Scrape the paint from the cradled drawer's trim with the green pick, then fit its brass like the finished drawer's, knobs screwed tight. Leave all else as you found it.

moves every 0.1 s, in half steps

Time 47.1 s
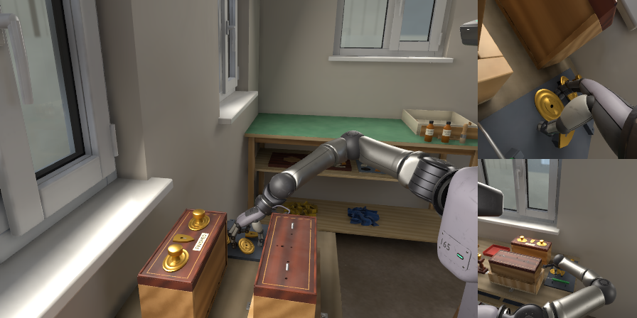C520 R505645474500600501400500498058t512503604i520575605m505572605r492534555e588584518

R501494498500498500500
R501486498499494502500m500504500
R501480498499492502500
R501476498
R503480500498496499500m500499500
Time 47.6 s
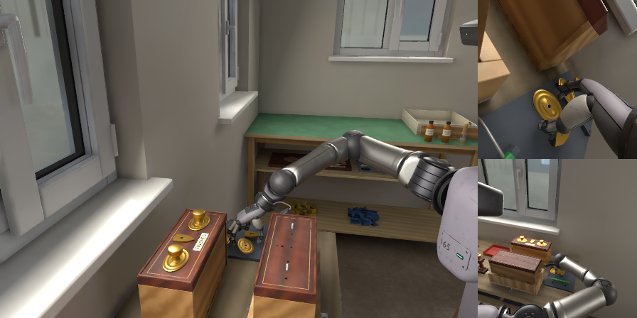C520 R505642474500600500400500495058t512504604i520573605m506576605r492534555e589584519

R501486498m500498500
R501492498
hold
hold
hold
Rt500510500i500492500m500492500
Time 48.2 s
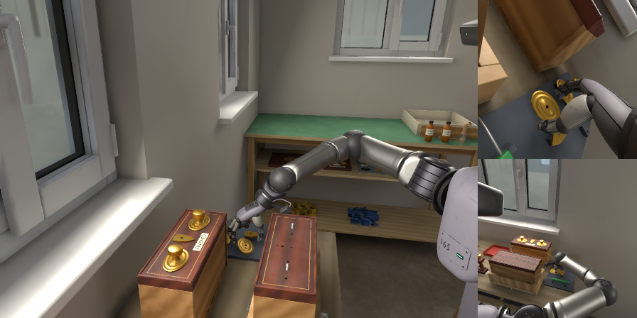C520 R505641474500600499400500494057t512505604i520573605m505574605r492534555e590584519

Rt500514500i500488500m500488500
Ri500488500m500488500
Rt500510500m500489500
Rt501503500i500498500m500498500
Rt500499500i500497500m500497500
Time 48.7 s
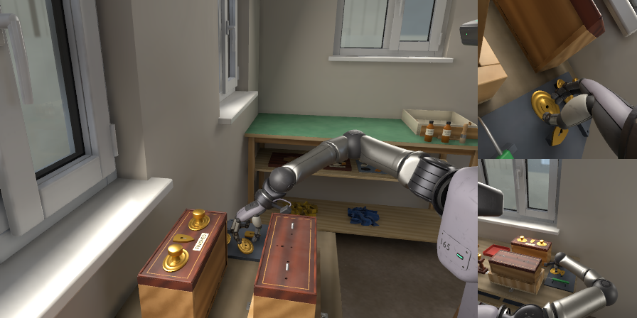C520 R505641474500600499400500494029t513519604i520561605m505560605r492534555e590584519

Rt500502500i500496500m500498500
Rt500502500i500498500
Rt500502500i500498500
Rt500502500i500498500m500498500
Rt500506499i499496499m500496499r500500498
Rt500501500i500499500m500499500r500499500
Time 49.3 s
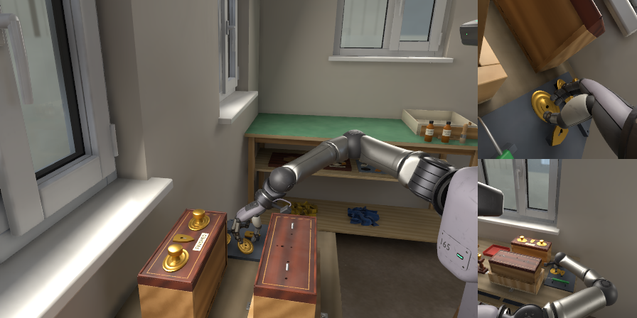C520 R505641474500600499400500494020t513523604i520555605m505555605r492534555e590584519

Ri500501500m500501500
Rr500500501
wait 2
R498500499502498501500
R494500498502496501500
R491502498502496501500
R491506498502496501500
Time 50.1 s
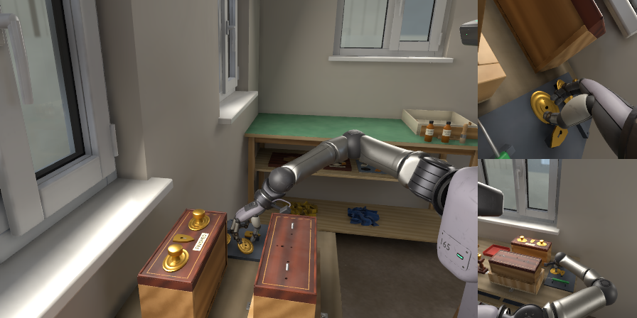C520 R505641474500600500400500493023t513521604i520557605m505557605r492534555e589584518

R496508499
R498510499
R501508498
R501508498
R501506498
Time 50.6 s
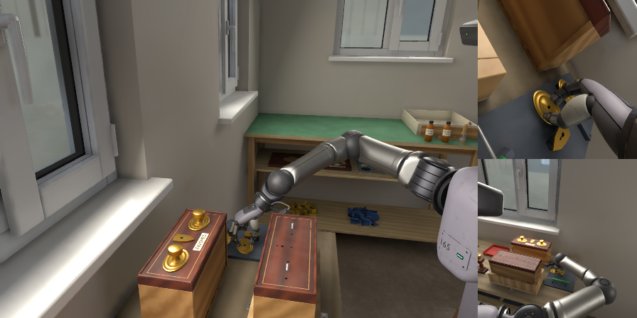C520 R504643474499600500400500491023t512521604i520557605m505557605r492534555e588584518

R501506498
R501498498
hold
hold
hold
Rt500500501
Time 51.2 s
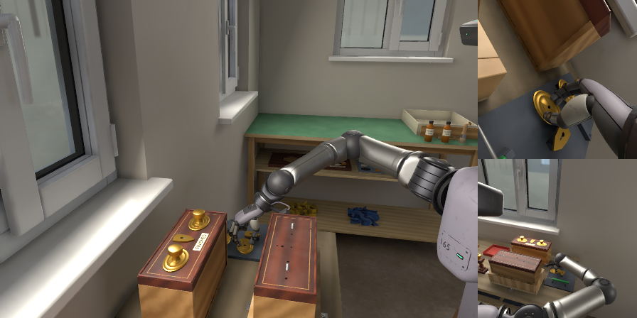C520 R504643474499600500400500491023t513521604i520557605m505557605r492534555e589584518

hold
hold
R498496499
R498492499498500499500t500496499i500505500m500504500
R500484497t500487499i500514500m500513500
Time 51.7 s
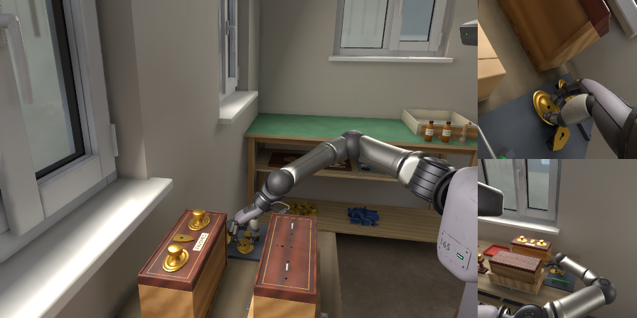C520 R504643474500600500400500492024t512521605i520558605m505558605r492534555e588584518

R501472498t500480499i500520500m500520500
R501458498t500483500
R497444500500504500500
R479430503500516500500
R455428510500528500500
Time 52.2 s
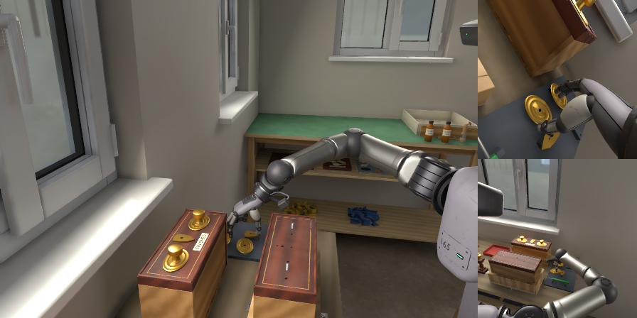C520 R503634475500600499400500494063t512501605i520577605m505577605r492534555e589582518

R429446517500536500500
R415472521500538500500
R426506517501534498500
R447524511502528501500
R471524507
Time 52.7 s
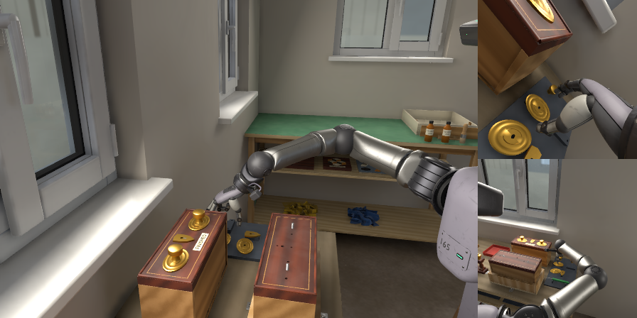C520 R489630478501600499402501518064t512501604i520577605m505577605r492534555e578577511

R487514503
hold
hold
hold
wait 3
R504496498
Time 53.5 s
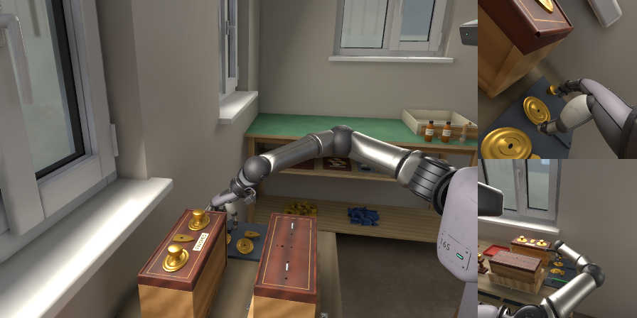C520 R487632479500600500402500521064t512501604i520577605m505577605r492534555e577578510

hold
hold
R501498498
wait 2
R501512498t500501500
R501528498501502498500t500505500i500497500m500497500r500500499
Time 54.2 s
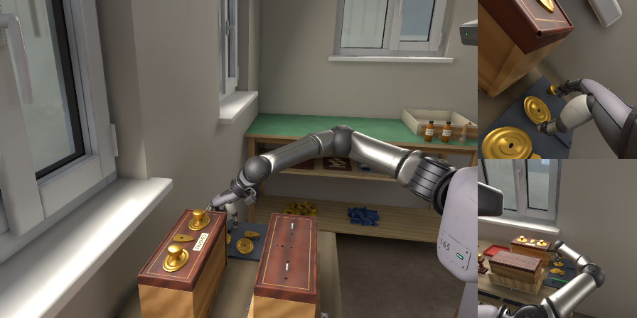C520 R487632479500600500402500521064t512501604i520577605m505577605r492534555e577578510

R501544498t500503500r500499500
R500552497t500504500r500500499e493520496
R500546497t501500500r500500501
R501536498t500504500i500496500m500496500
R501522498t500505500i500495500m500495500
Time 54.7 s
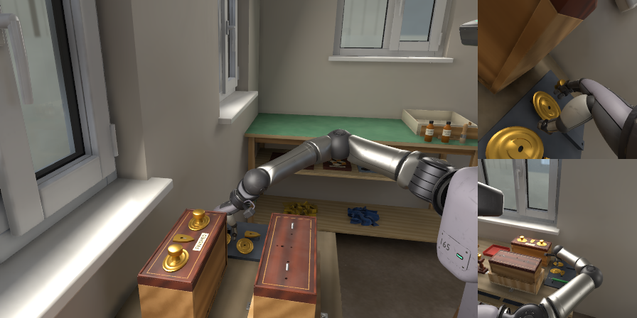C520 R487642479500600500402500522055t513506605i520573605m505573605r492534556e575581509

R501512498i500495500m500495500
R501506498t500504500i500495500m500495500
Rt500504500i500495500m500495500
Rt500504500i500495500m500495500
Rt500499500i500495500m500495500
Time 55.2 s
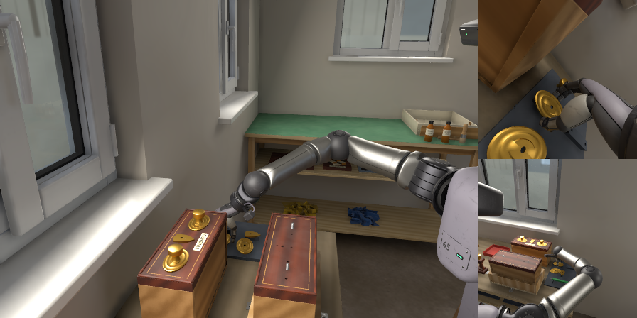C520 R487643478500600500402500522044t513510605i520567605m505567605r492534556e575581509

Rt500504500i500499500m500499500r500500499
Rt500509499i500498500m500498499r500500498
Rt501515499i500497500m500497499r500500497
Rt501513499m500495499
R501484498t501513499i499493499m500493499r500500498
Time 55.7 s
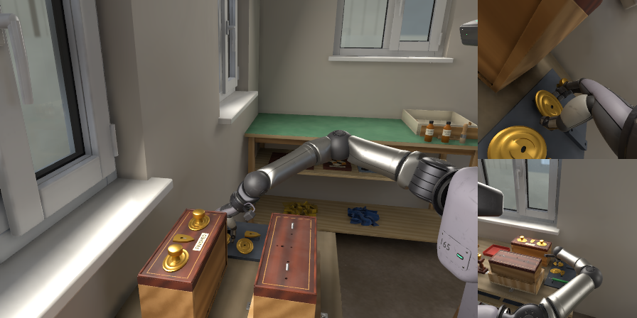C520 R487643478500600500402500522043t513512605i520567606m505567605r492534553e575581509

R501458498r500500498
R503424497r500500498
R506390492r500500498
R514370486
R522358477r500500498
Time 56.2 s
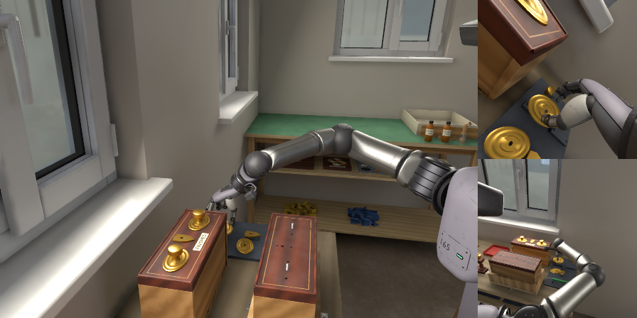C520 R488625477500600500402500522030t513519604i519561605m505562605r492534550e577577509

R534360466t500511498i500493499m500493499r500500498e513468503
R545366452t500507498i500494499m500494499r500500498e513466500
R558382439t499498501i501499501m500499501r500500506
R546418450t499499501i501499501m500497501
R531456469t499499502i500499501m500497501
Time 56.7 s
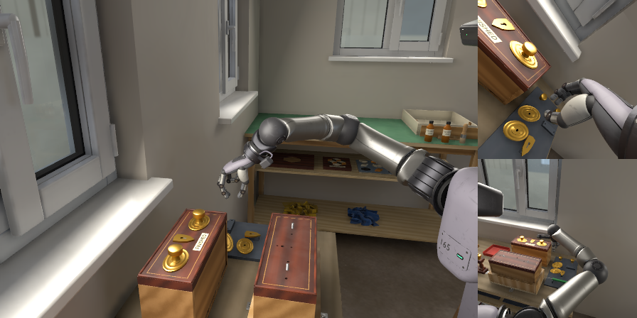C520 R497602468500600500402500522021t513524604i520557605m505556605r492534554e579570509

Rt500502500i500496500
R504496495t500503500i500495500m500495500
Rt500504500i500495500m500495500
R501498498i500495500m500495500
Rt500503500i500495500m500495500
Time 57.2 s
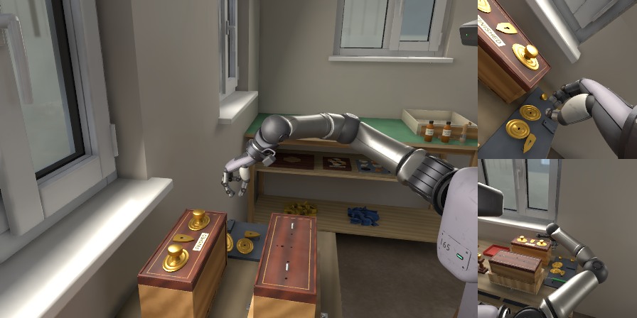C520 R498601467500600500402500522010t513528604i520550605m505549605r492534555e579569509

Rt500504500i500495500m500495500
Rt500504500i500495500m500495500
Rt500504500i500495500m500495500
Rt500504500i500495500m500496500
R506504502500498500500t500491500i500511500m500512500
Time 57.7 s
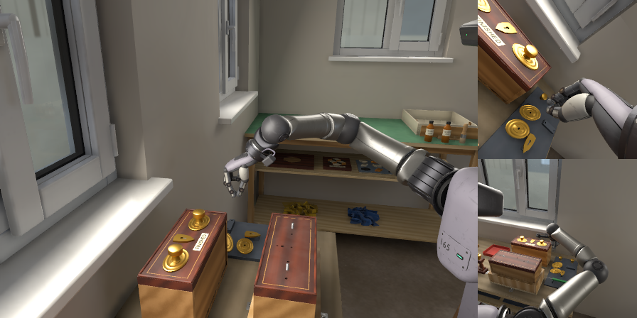C520 R498601468500600500402500522000t513533604i520544606m505543605r492534555e579569509

R512512507500494500500t500482500i500520500m500520500
R520532517500490500500t500474500i502528500m500528500
R526560522500484500500t500479500i500522499m500521500
R528586523500480500500
R526604522500478500500
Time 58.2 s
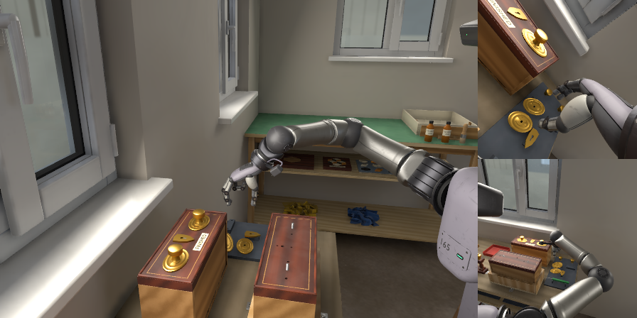C520 R502612472500600500401500513054t513506605i521573605m506572605r492534555e584573514

R522614518500476500500
R517614514499476502500
R512606507499478502500
R507590504500482500500
R504566501500488500500
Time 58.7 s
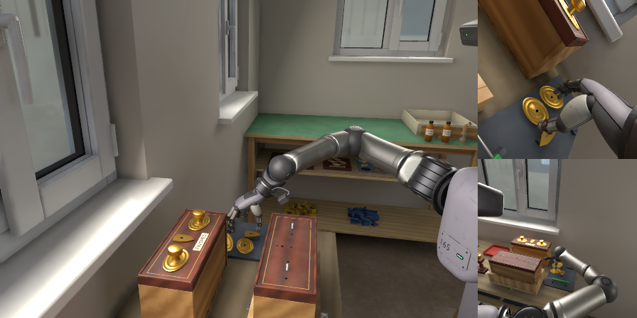C520 R504633474500600500400500498056t513505605i520574605m506573605r492534555e589581518

hold
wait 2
R501500498
hold
R501502498
R501514498
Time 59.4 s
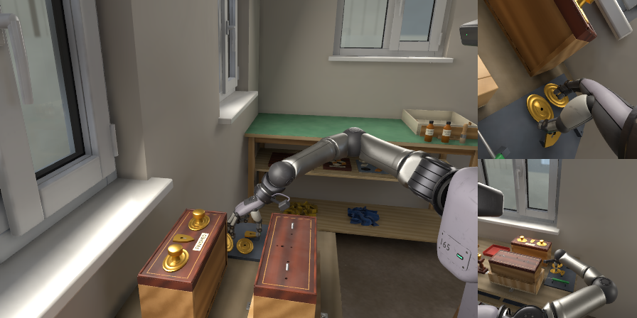C520 R504636474500600500400500496056t513505605i520574605m506573605r492534555e589582518

R500528497
R500536497
R500536497
R501528498
R501520498
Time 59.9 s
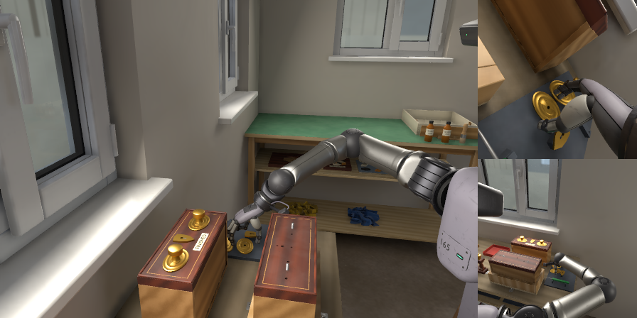C520 R504643474500600500400500496056t513505605i520574605m506573605r492534555e588583518

R501512498
R501508498
R504504498
R507502498
R511500496m500501500
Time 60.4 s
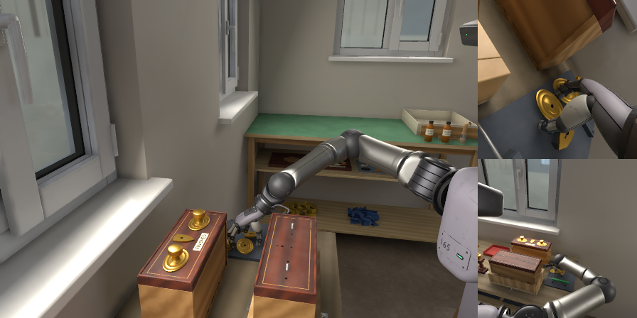C520 R505645474500600500400500496056t513505605i520574605m506573605r492534555e588583518

R514498496
R514498496
R513498497
hold
R505498497
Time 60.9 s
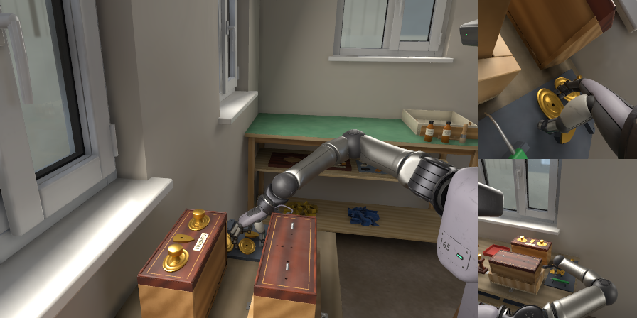C520 R507645474500600500400500496057t513505605i520574605m506574605r492534555e590584519

R500498497
R496498499
hold
hold
hold
